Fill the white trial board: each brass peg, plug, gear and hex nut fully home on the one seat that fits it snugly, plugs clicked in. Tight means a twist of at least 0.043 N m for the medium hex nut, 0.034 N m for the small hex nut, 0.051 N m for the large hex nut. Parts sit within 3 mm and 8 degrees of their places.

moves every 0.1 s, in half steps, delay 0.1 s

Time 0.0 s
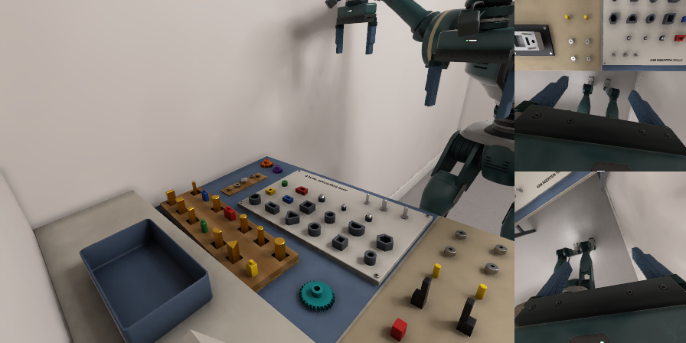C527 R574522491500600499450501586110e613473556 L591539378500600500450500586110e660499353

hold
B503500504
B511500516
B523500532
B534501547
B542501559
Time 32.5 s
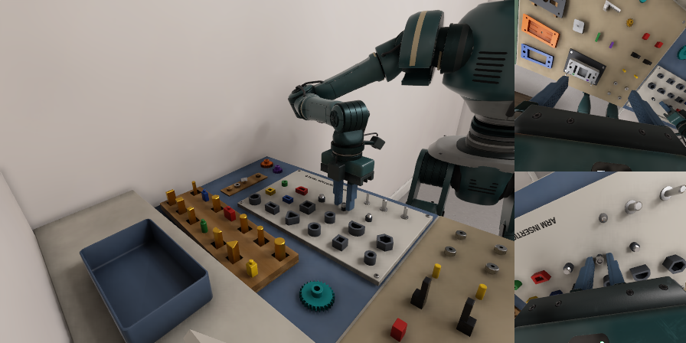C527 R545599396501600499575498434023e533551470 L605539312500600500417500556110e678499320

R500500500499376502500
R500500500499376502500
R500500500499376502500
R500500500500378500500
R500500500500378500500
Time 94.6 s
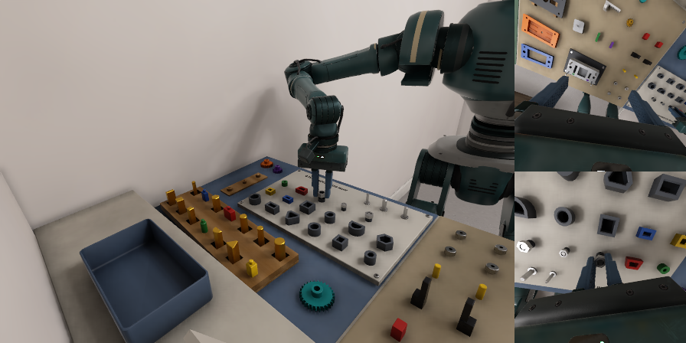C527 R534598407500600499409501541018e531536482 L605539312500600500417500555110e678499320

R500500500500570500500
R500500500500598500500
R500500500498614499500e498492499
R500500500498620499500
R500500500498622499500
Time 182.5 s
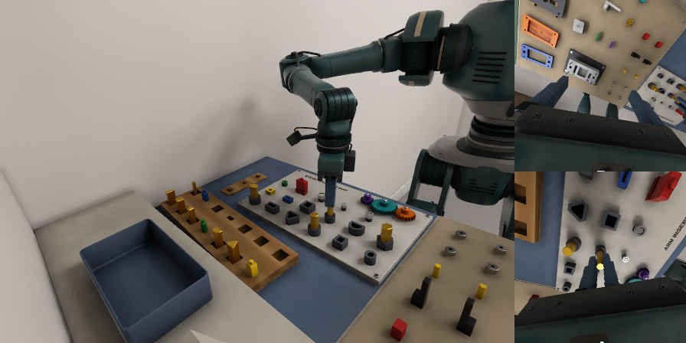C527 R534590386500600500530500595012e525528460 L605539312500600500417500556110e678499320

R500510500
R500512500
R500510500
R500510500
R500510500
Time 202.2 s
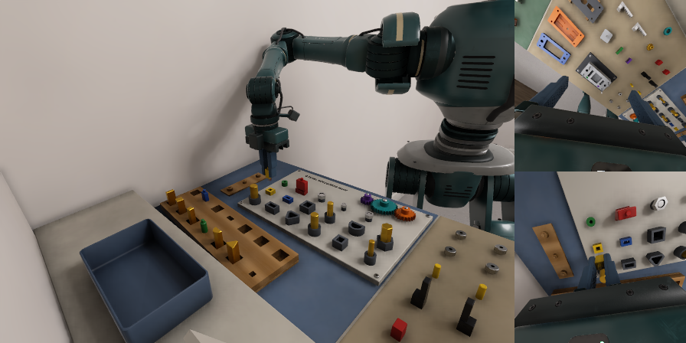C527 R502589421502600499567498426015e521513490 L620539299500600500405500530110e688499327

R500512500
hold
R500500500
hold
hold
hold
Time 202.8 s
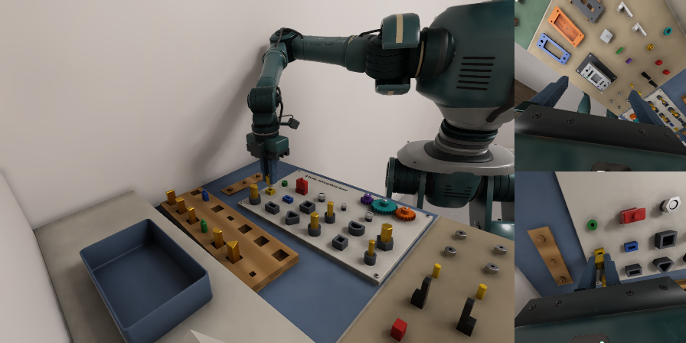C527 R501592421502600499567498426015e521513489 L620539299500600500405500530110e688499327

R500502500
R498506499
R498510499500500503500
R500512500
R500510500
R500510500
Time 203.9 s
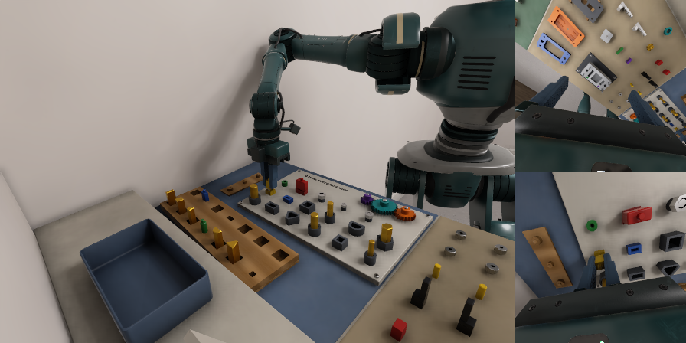C527 R501596421500600499567499426015e520513488 L620539299500600500405500530110e688499327

hold
R500502500
hold
hold
hold
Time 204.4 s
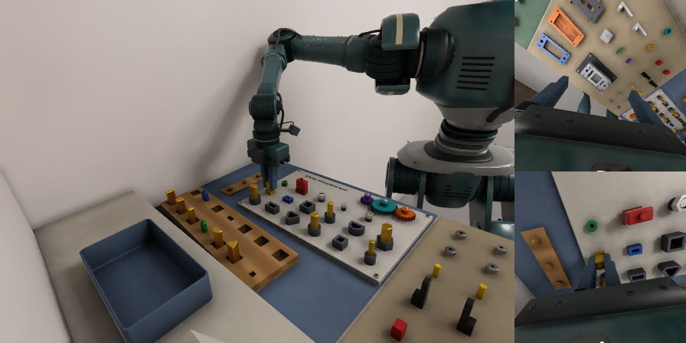C527 R501597421500600499567499426015e520513488 L620539299500600500405500530110e688499327

hold
hold
R500500500
hold
R500498500
hold
R500496500
hold
hold
R500500500
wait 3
R500500500500500500510
R500500500500500500509
hold
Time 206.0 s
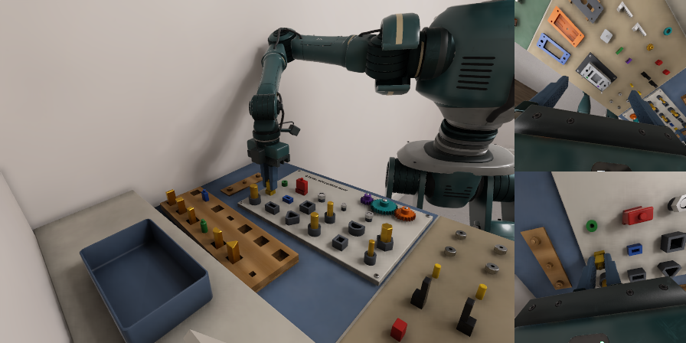C527 R501597421500600499567499426024e520513488 L620539299500600500405500530110e688499327

hold
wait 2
R500478500
R493456499500500500507
R465448495
R431456490501502498500
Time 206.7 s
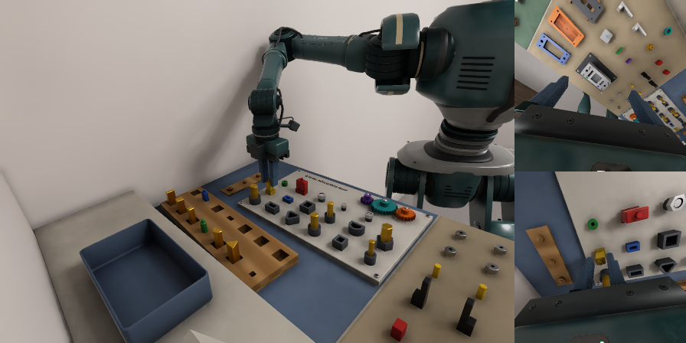C527 R500591421500600499567499426031e521512489 L620539299500600500405500530110e688499327

R399474484501504498500e468518466
R385492483500504500500
R378500482500504500500
R380500482502504501500
R396502484502504501500
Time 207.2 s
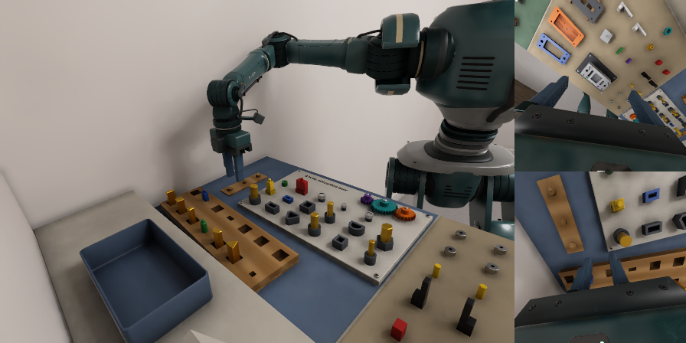C527 R472586417502600499565498424031e511516476 L620539299500600500405500530110e688499327

R421504489502504501500
R453510495
R478516498
R493514499
hold
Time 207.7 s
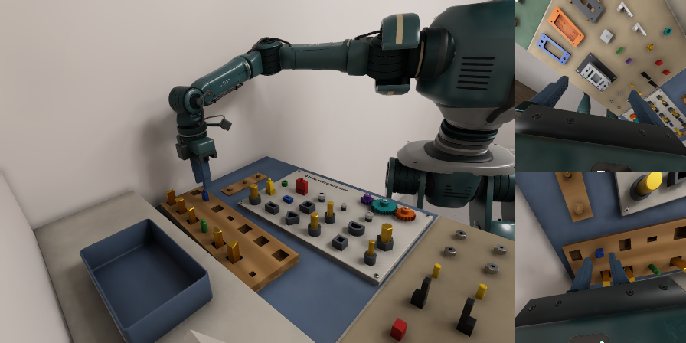C527 R458588414501600500563499422031e507518468 L620539299500600500405500530110e688499327

R500502500
hold
hold
hold
R499514502
R500528503497502500500
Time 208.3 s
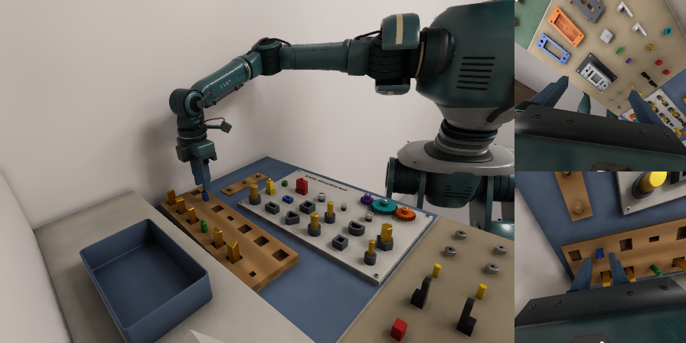C527 R458589414501600500563499422031e507518468 L620539299500600500405500530110e688499327

R500538503
R500536503
R500528500
R500518500
hold
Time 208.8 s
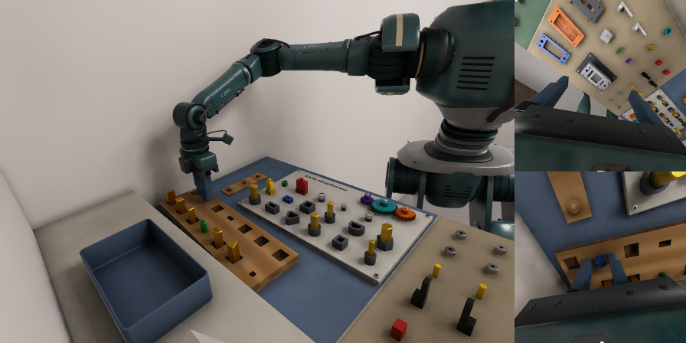C527 R457597415501600499562499422031e506518467 L620539299500600500405500530110e688499327

hold
hold
R500500500500500500478
hold
hold
hold
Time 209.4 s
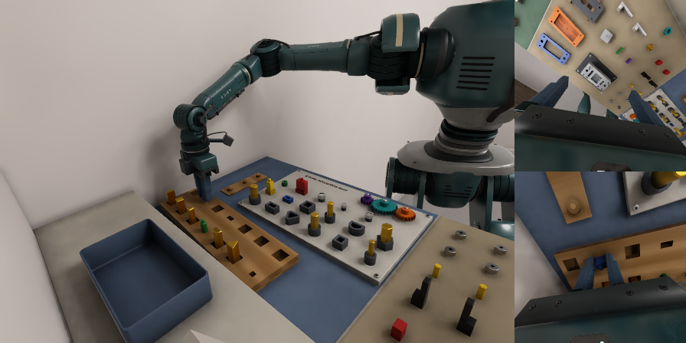C527 R458598415501600499562499422018e506519467 L620539299500600500405500530110e688499327

hold
hold
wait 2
R500478500
R503454500
R525430498e513496529
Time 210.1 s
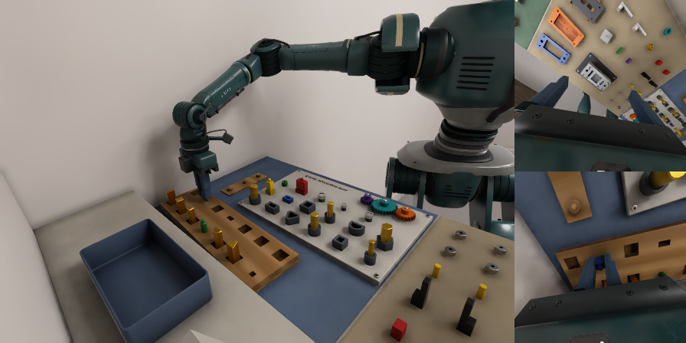C527 R458593415500600499562499422017e507518468 L620539299500600500405500530110e688499327

R551422495500498500500e521496541
R583444491
R607476490500496500500
R622496487
R625500487501496498500e523494535
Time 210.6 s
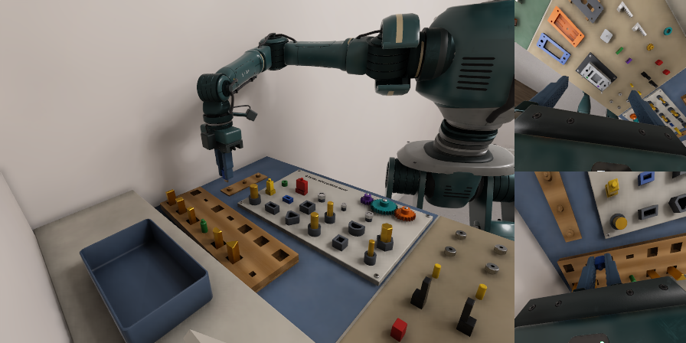C527 R480582412499600498564499423017e513515480 L620539299500600500405500530110e688499327

R625502487500494497500
R622504487
R610522490498496499500 L500500500
R591542490
R553552495501498498500
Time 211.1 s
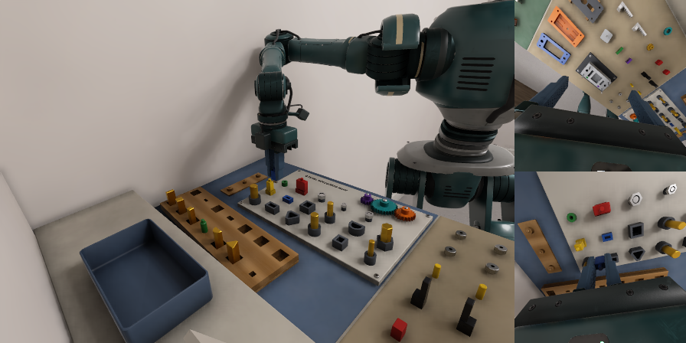C527 R509586410500600498567499426017e516514483 L620539299500600500405500530110e688499327

R521548497e489510488
R506530499e494506495
R500510500
hold
R500502500
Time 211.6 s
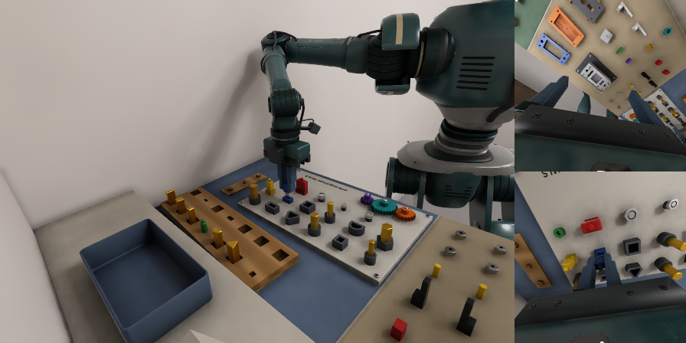C527 R512593409500600499567499426017e514514481 L620539299500600500405500530110e688499327

hold
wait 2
R500502500
R500506500
R500510500501500498500
R500510500
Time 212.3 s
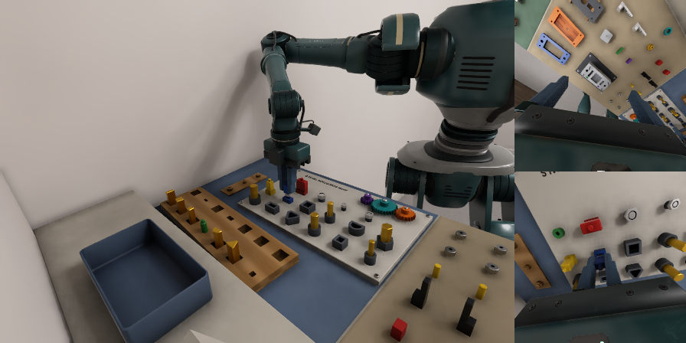C527 R512594409501600499567499426017e514514480 L620539299500600500405500530110e688499327

R500510500
R500510500
R500512500
R500514500
R500516500
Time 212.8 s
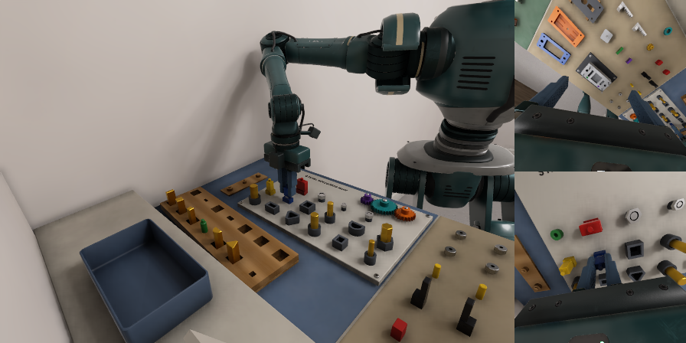C527 R512596409501600499567499426017e513514480 L620539299500600500405500530110e688499327

R500518500
R500520500
hold
R498500499
hold
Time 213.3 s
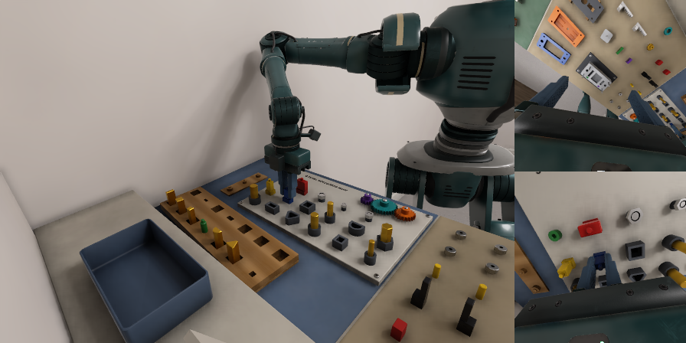C527 R512597409501600500567499426017e513515479 L620539299500600500405500530110e688499327

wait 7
R500498500
hold
hold
hold
hold
hold
hold
R498496499
hold
hold
R500500500
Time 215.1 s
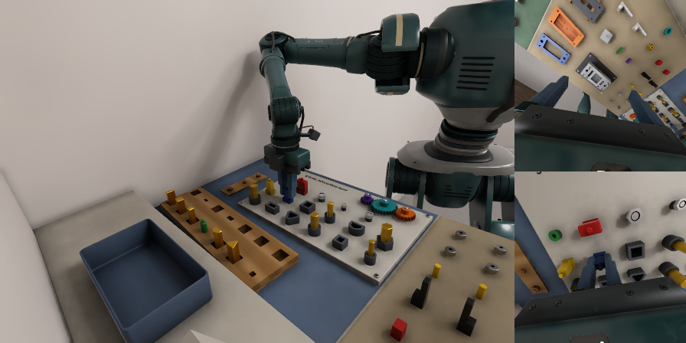C527 R512597409501600500567499426017e513515479 L620539299500600500405500530110e688499327

hold
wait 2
R500500500500500500510
R500500500500500500508
hold
hold
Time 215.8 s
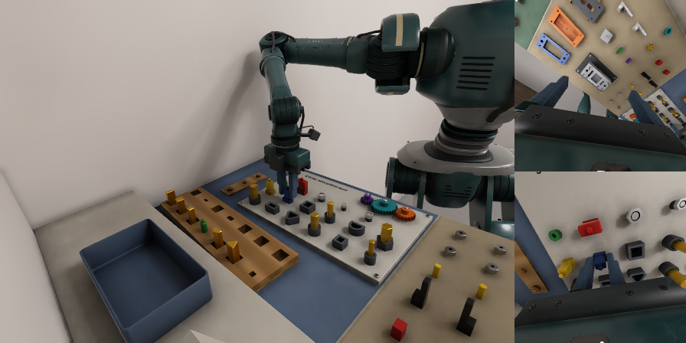C527 R512597409501600500567499426025e513514479 L620539299500600500405500530110e688499327

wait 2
R500478500
R493456496498500499503
R467448483
R437456466500500500500
R413474449
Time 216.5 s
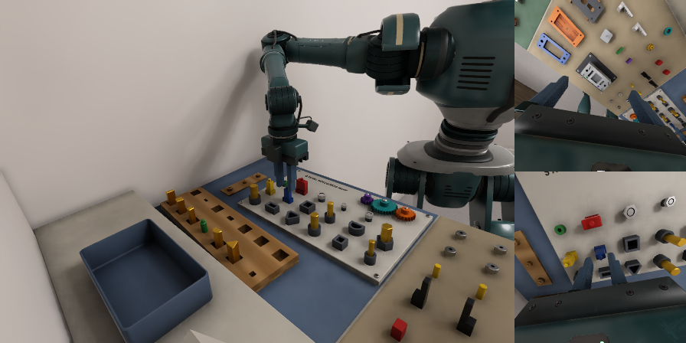C527 R508588407501600499567498426028e513515479 L620539299500600500405500530110e688499327

R398492442
R392500439
R390500438
R393502438502500501500
R395502439
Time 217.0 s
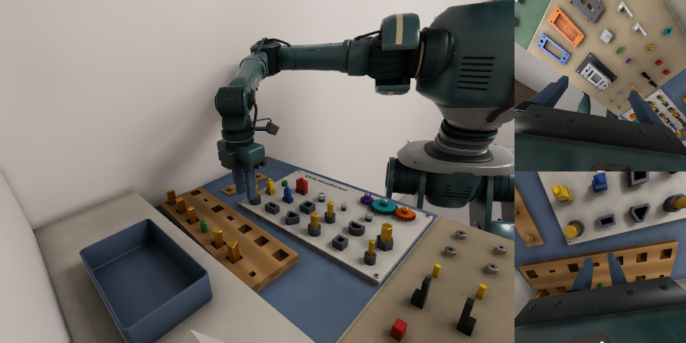C527 R481586391502600499567498426028e503520459 L620539299500600500405500530110e688499327

R410502449
R430502463
R457510477
R479516491
R494514498
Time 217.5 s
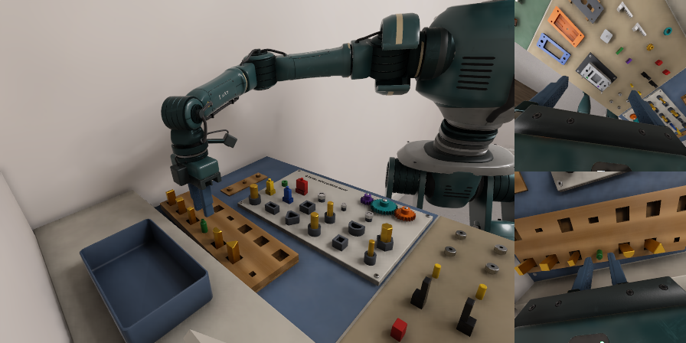C527 R463587381502600499567498426028e500524445 L620539299500600500405500530110e688499327

R497506500
hold
hold
hold
R499514502
R499528502
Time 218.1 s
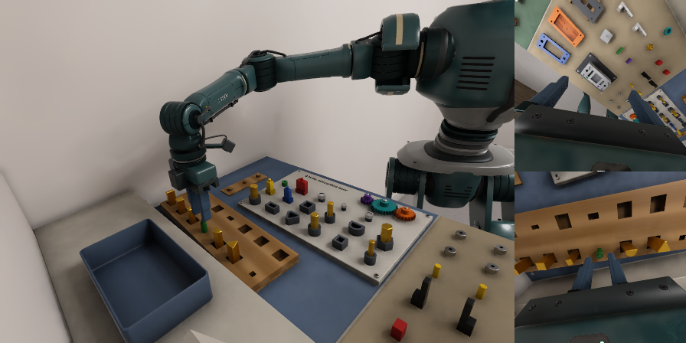C527 R462589381501600499567499426028e500525445 L620539299500600500405500530110e688499327

R499538502
R500538500499500502500
R500530500
R500518500
R500508500
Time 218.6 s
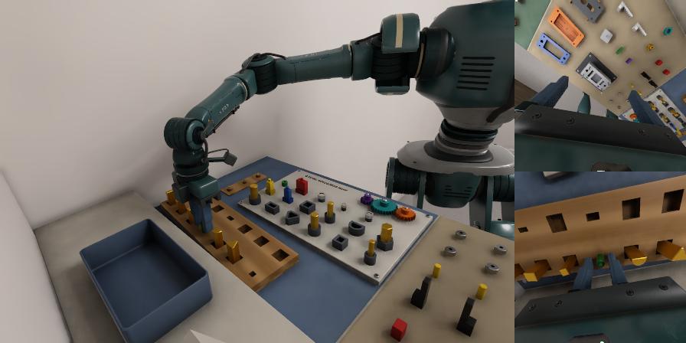C527 R462597381500600499567499426028e500526444 L620539299500600500405500530110e688499327

hold
hold
R500500500500500500479
hold
hold
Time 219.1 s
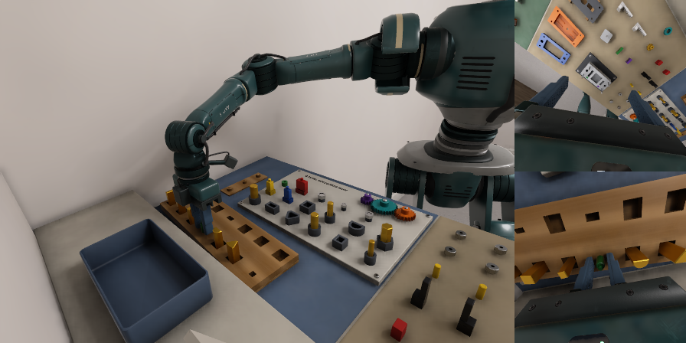C527 R462598381500600499567499426016e500526444 L620539299500600500405500530110e688499327

hold
hold
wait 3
R500476500
R505452504
R519428518500502500500
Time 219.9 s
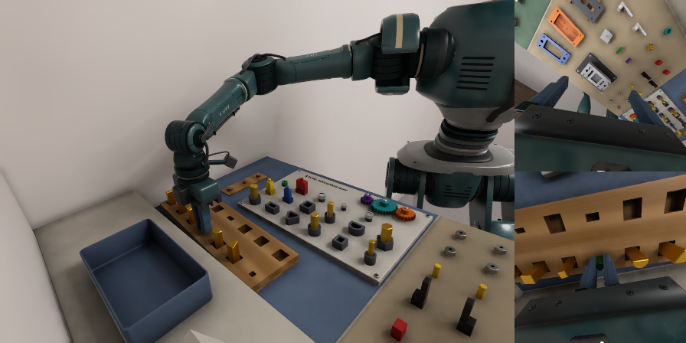C527 R462595381500600499567499426013e500525445 L620539299500600500405500530110e688499327

R538422539500504500500
R560444563500504500500
R580476582501506498500e528474604
R589496590501506498500e539478607
R592500589500506497500
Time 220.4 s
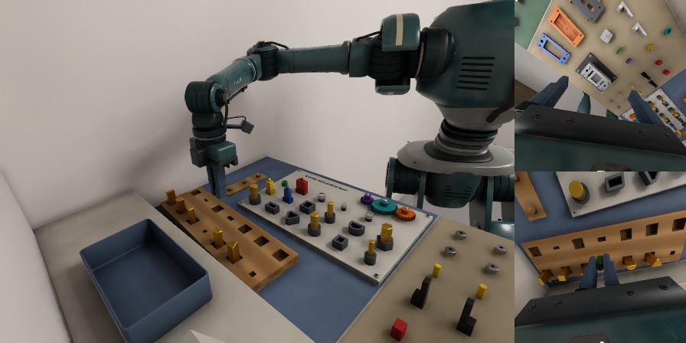C527 R477582396499600499564499424013e506518468 L620539299500600500405500530110e688499327

R592502589500506497500
R593502592501506498500
R593500592501506498500e574476590
R591504588500506497500e582482586
R583522582500506497500e579484571
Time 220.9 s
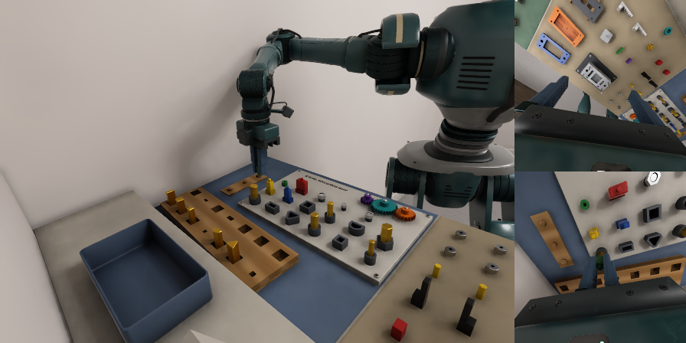C527 R500582419499600499560499420013e524512492 L620539299500600500405500530110e688499327

R569540567500504497500e568484553
R541550539e532492524
R516550516e503500503
R503532503
hold
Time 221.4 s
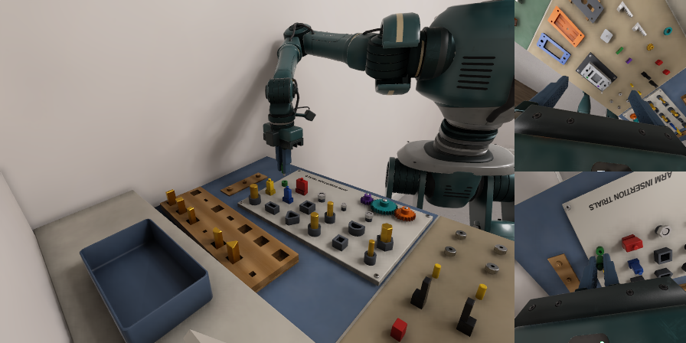C527 R512592431501600499559499419013e532511498 L620539299500600500405500530110e688499327

R500500500
hold
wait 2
R500504500
R500508500502500501500
R500510500
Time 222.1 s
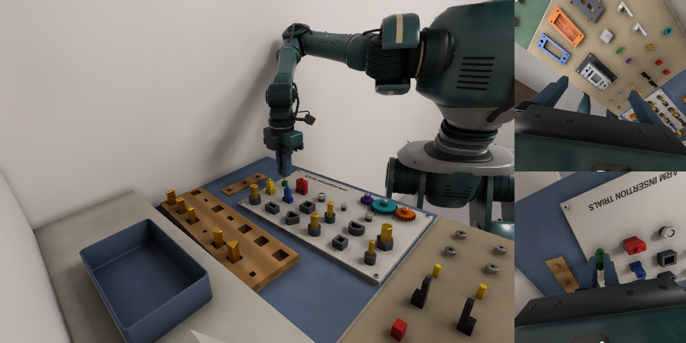C527 R512593431500600499558499419013e531510498 L620539299500600500405500530110e688499327

R501510498
R500510500
R500510500
R500510500
R500512500
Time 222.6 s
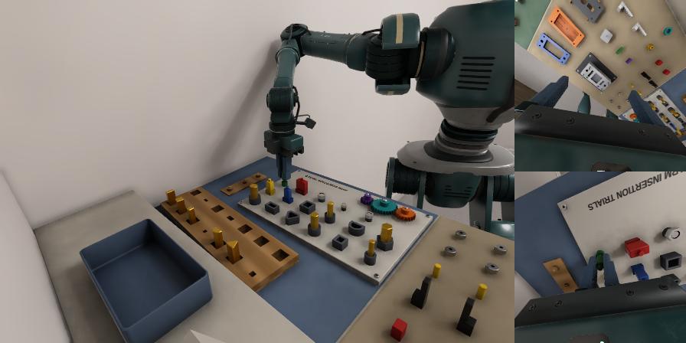C527 R512596431500600499558500419013e530511497 L620539299500600500405500530110e688499327

R500514500
R500516500
R500516500
R500516500
hold
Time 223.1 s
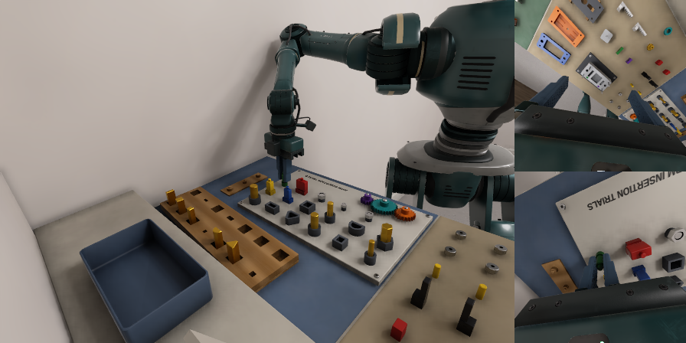C527 R512597431500600499558500419013e529511497 L620539299500600500405500530110e688499327

hold
R500506500
R500502500
R500500500
R500498500
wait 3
R500496500
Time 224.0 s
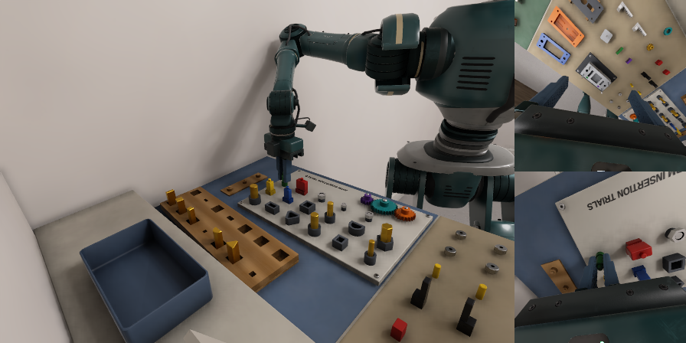C527 R512597431500600499558499419013e529511497 L620539299500600500405500530110e688499327

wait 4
R500500500
hold
hold
hold
R500500500500500500510
R500500500500500500509
hold
hold
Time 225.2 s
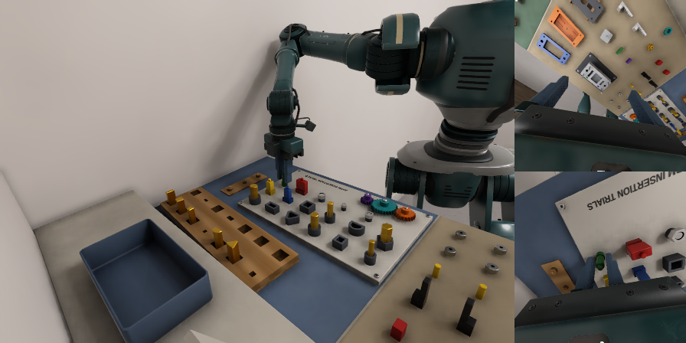C527 R512597431500600499558499419022e529510497 L620539299500600500405500530110e688499327

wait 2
R500480500
R498456499500500500504
R489438494
R476434485500498500500
R447456467500494500500e468512476
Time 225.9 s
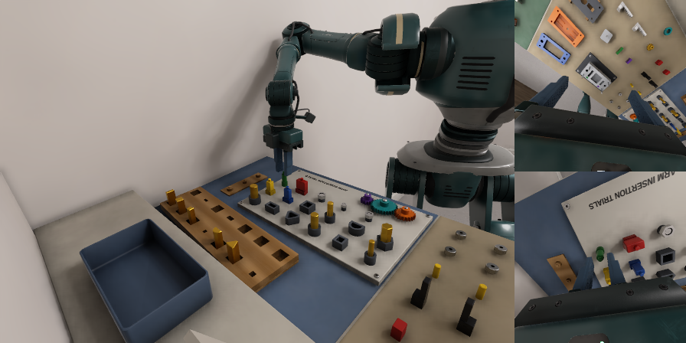C527 R510587430500600499559499419026e531509498 L620539299500600500405500530110e688499327

R423484449501492498500e439522452
R406500438501492498500e427522437
R400502436500492500500e431522430
R399500434500490503500e434524422
R397502433502490501500
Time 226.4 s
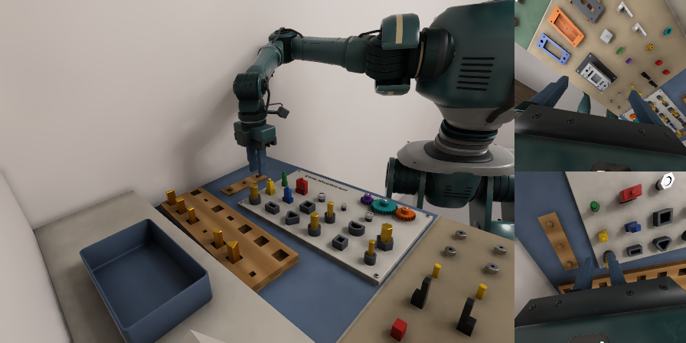C527 R489584416501600499564499423026e515515482 L620539299500600500405500530110e688499327

R399502434500490500500
R399502434499490502500
R400500436500490503500
R406500441500492503500
R425502453499494502500
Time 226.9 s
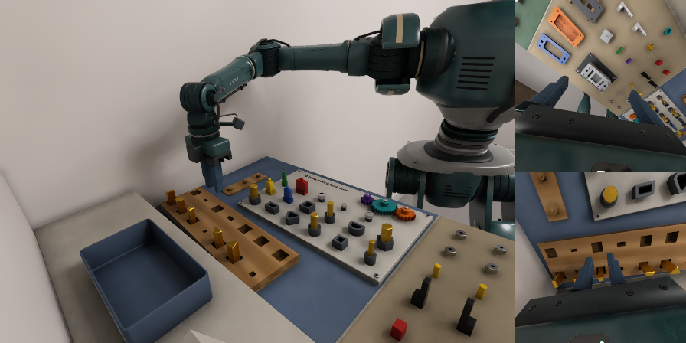C527 R463584398501600500571499430026e503521458 L620539299500600500405500530110e688499327

R449504468499496502500
R472514484500496503500
R488524495
R497520500
hold
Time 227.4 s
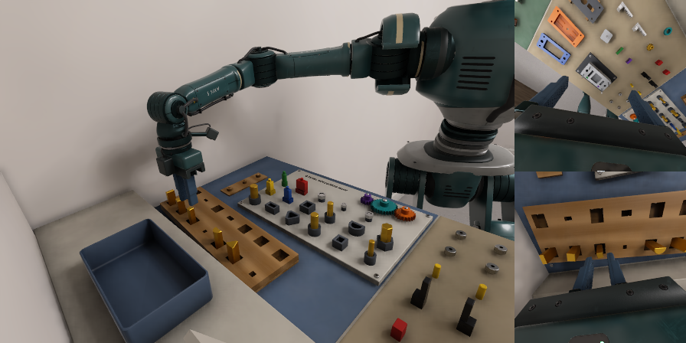C527 R453587392501600500573499432026e501523449 L620539299500600500405500530110e688499327

R500500500
hold
hold
R500520500
R500538500498498499500
R500542500
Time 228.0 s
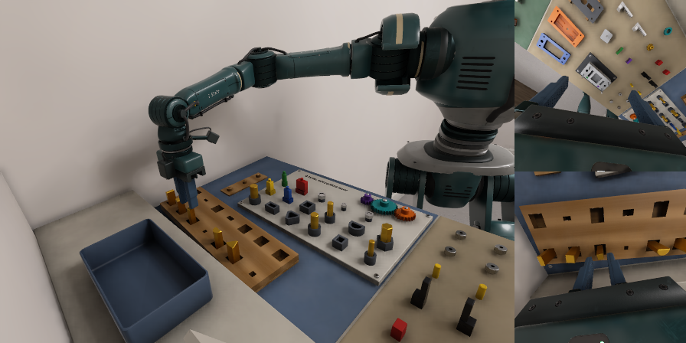C527 R453590392500600499573499432026e501524449 L620539299500600500405500530110e688499327

R500530500500498500500
R500516500
R500504500
hold
R500500500500500500475
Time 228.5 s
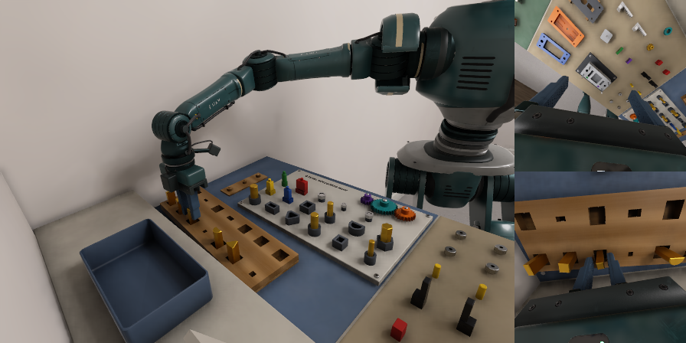C527 R453595392501600499574499433026e501524448 L620539299500600500405500530110e688499327

R500500500
hold
hold
hold
hold
